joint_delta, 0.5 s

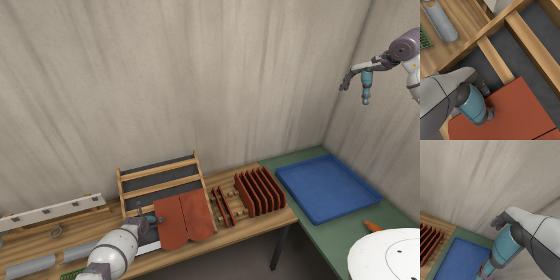R joints 122 52 -68 81 -101 98 -154, 721 -381 763, 0 0 -100, 100 0 0, 119, tips 21 -14 152, 30 130 154, 6 130 155. L joints 88 81 -106 91 87 -33 108, 651 580 133, 44 -67 -60, -23 -73 64, 21, tips 19 -38 152, 25 -80 155, 4 -78 156. Torso joints 555. Base. Camera -31 324 1182, 79 -7 -61, -13 -99 -5

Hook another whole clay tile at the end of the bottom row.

R500501500499500500499500 L525542521585285390686509t502505501i505496499m502495498 B500500500
